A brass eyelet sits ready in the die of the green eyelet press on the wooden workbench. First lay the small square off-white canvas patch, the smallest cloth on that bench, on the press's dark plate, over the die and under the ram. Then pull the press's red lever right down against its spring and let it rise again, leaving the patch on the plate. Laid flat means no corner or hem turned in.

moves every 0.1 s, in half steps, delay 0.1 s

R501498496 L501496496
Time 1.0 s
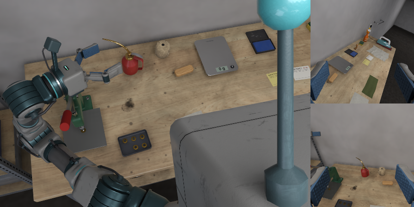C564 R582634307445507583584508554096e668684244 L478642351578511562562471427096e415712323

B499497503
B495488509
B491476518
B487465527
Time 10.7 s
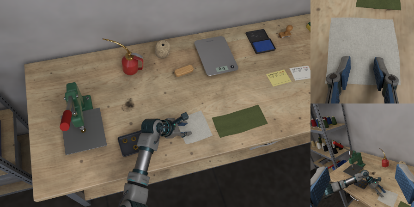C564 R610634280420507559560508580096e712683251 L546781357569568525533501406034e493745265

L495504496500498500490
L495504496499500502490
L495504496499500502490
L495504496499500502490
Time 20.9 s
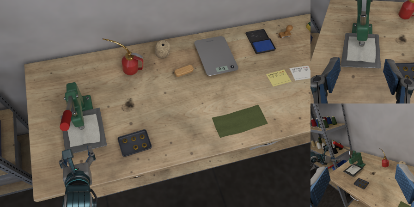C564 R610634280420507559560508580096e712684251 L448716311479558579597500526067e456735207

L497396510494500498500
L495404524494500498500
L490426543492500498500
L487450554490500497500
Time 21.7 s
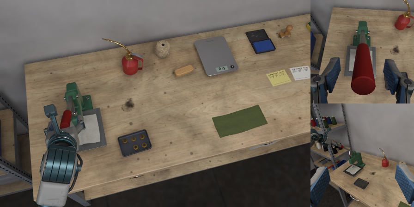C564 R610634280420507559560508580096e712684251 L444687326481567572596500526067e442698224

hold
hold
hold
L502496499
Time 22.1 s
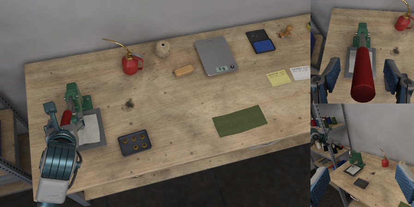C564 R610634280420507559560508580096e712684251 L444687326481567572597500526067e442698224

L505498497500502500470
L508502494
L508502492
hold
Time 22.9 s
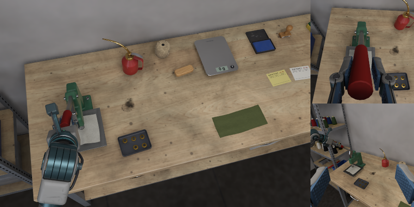C564 R610634280420507559560508580096e712684251 L444688326481567572597500526026e442700224

hold
L507498498502500501500
L510510488508500502500
L513526477517500505500e513574475
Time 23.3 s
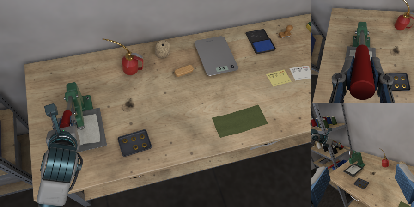C564 R610634280420507559560508580096e712684250 L444689325481566573597500526025e442700224

L516542465525500507500
L518554459531500507500
L517562461533502507500
L516566465535502508500
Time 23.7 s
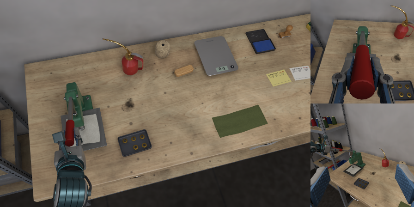C564 R610634280420507559560508580096e712684250 L447700317477545586597500526025e452730212

L515568469535502508500
L514568473533500507500
L512568479531500509500
L513562483529500508500e588556440
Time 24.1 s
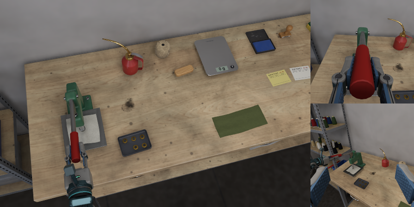C564 R610634280420507559560508580096e712684250 L448713312475522594597500526025e468749200

L511554489525500507500e570534451
L511544491519500505500e552522463
L510534493513500504500e534512474
L510522494508502502500e521508483
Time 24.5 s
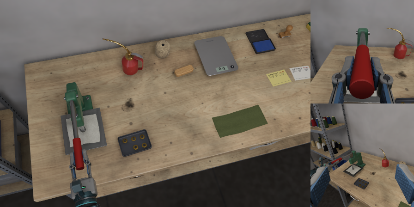C564 R610634280420507559560508580096e712684250 L448724310474503597597500526025e483757190

L510510494504502501500e512504493
Le502500494
hold
hold
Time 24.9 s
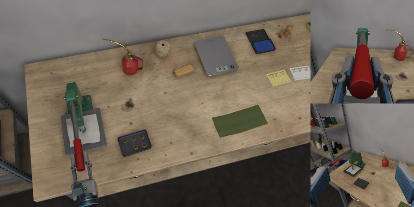C564 R610634280420507559560508580096e712684250 L448726310474499597597500526025e486759188

L509500496
L507506496
L505510497
L505508497498500499500
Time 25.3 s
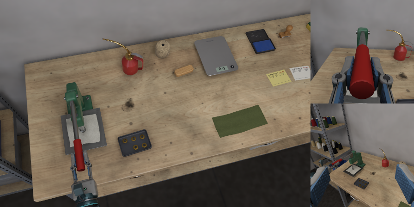C564 R610634280420507559560508580096e712684250 L448727310474499597597500526025e486759188

hold
hold
hold
hold
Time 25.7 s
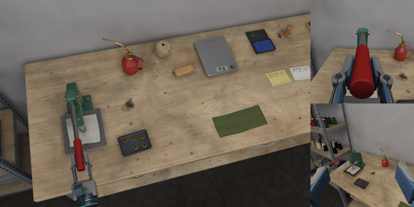C564 R610634280420507559560508580096e712684251 L448726310474498597597500526025e486759188

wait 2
L505492497490500497500
L504472499483500495500
L503448505475502493500
L501430511469502491500e414456555
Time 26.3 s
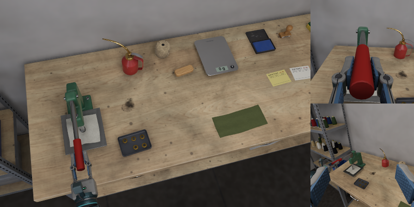C564 R610634280420507559560508580096e712684251 L448724310474505596597500526025e484758190

L501424517465502490500e394432566
R502498499 L500426523463502490500e391414571
L498426529463502490500e396396575
L497430532465502492500
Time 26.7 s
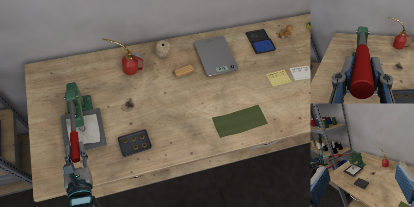C564 R610634280420507559560508580096e712684251 L448709313475530592597499526025e464745204

L496436536467502493500
L496444536469502493500
L497452534471502494500
L498460531476502495500
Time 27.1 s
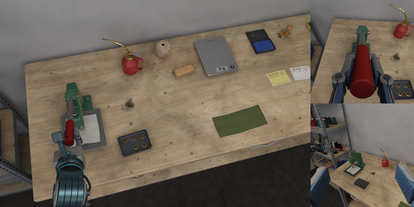C564 R610634280420507560560508580096e712684251 L446695320478554581596499526025e447720218

L499472525482502497500
L501482517488502499500
L504490509
hold
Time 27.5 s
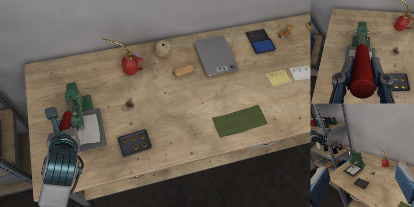C564 R610634280420507560560508580096e712684251 L445689325481566573596499526025e442702224

hold
hold
L506500500499502502540
L506500500499502502540
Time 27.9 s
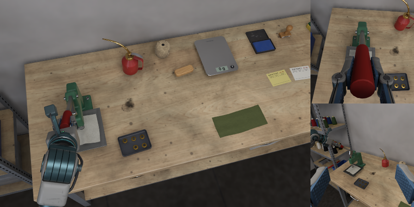C564 R610634280420507559560508580096e712684250 L444688325481566572596499526025e442701224

L507498496499502502540
L506492485502500501540
L509488469504500501540
L511486453506500502500
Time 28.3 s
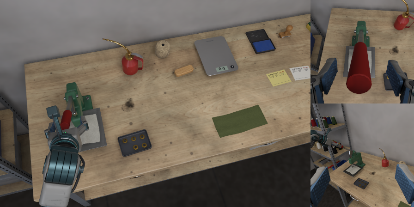C564 R610634281420507559560508580096e712684250 L446688324481566573597500526085e442702224

L517484438508500502500
L520482431510500503500
L517484438510500503500
L513488454506500502500
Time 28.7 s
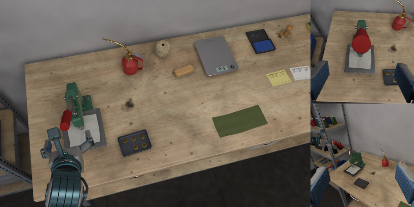C564 R610634280420507559560508580096e712684251 L449685311480560577597500526096e445713221

L509492476502500501500
L505496491
hold
hold
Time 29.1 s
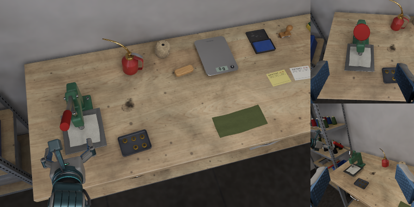C564 R610634280420507559560508580096e712684251 L450685307479558579597500526096e446718220

hold
hold
hold
hold
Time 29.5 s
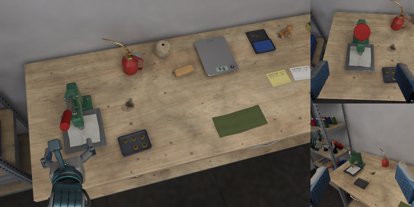C564 R610634280420507559560508580096e712684251 L450685307480559578597500526096e446718220

hold
hold
hold
hold
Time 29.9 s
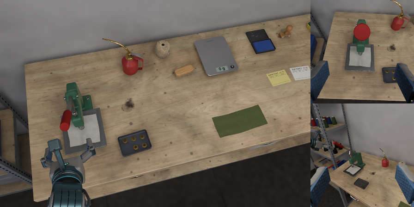C564 R610634280420507559560508580096e712684251 L450685307480559578597500526096e446718220

done
